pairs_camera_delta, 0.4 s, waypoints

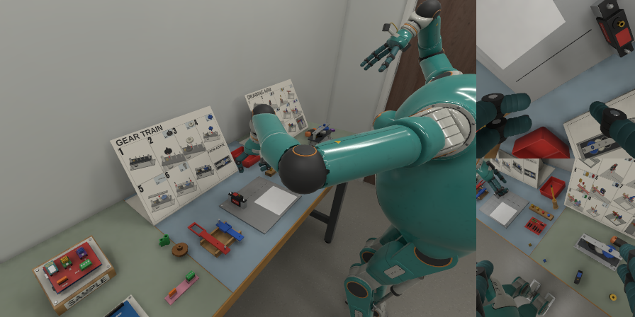R 527 -358 945, -61 70 37, 6 -43 90, 126, tips 0 -75 146, 12 74 147, -12 74 147. L 55 38 888, -8 70 71, -98 7 -18, 57, tips 0 44 144, 12 -31 132, -12 -30 132. Base. Camera 589, -2 -86 -51

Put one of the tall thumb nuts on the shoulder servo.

R: position x=+1 y=+0 z=+0 rotation rx=-0.1 ry=+0.0 rz=-0.1 | L: position x=+30 y=-21 z=+34 rotation rx=-1.6 ry=+12.4 rz=+10.7 grip=-24 thumb thumb_x=+0 thumb_y=-15 thumb_z=-14 index index_x=+0 index_y=+10 index_z=-1 middle middle_x=+0 middle_y=+9 middle_z=-1 | base forward=-1 left=+0 turn_left=+0.0
